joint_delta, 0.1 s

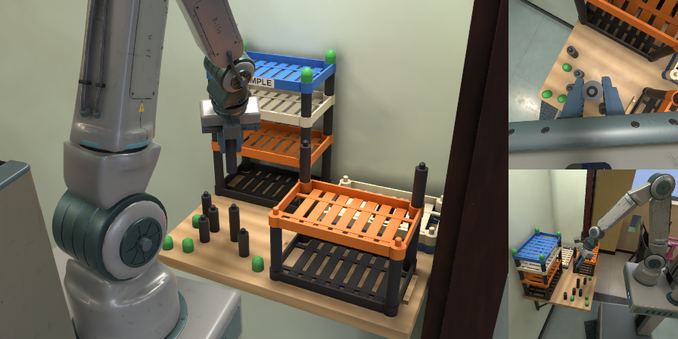R joints 17 13 16 132 36 16 -64, 479 31 985, 40 21 -89, 47 -88 0, 22. Torso joints 523. Base. Camera -438 -397 1473, 81 33 -47, 37 -93 -3

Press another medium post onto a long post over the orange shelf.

R628451534537589583273478 B500500500
